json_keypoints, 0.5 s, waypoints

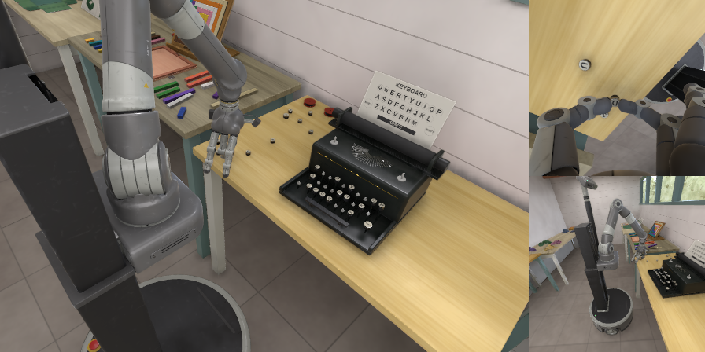R 431 180 34, -5 -1 -100, -84 -55 5, 9, tips 0 -20 158, 30 113 166, 0 12 160, -30 117 163. Base. Camera -136 -575 784, 52 53 -67, 74 -67 5
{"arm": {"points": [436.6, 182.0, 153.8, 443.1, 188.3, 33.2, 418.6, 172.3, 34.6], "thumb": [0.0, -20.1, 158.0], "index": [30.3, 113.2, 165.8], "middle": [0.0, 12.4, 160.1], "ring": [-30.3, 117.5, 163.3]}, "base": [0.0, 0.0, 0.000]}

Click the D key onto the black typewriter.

{"arm": {"points": [391.2, 94.8, 181.6, 387.0, 104.8, 61.7, 384.2, 85.0, 61.8], "thumb": [0.0, -17.9, 157.1], "index": [30.3, 110.5, 167.7], "middle": [0.0, 8.8, 158.4], "ring": [-30.3, 116.6, 164.2]}}
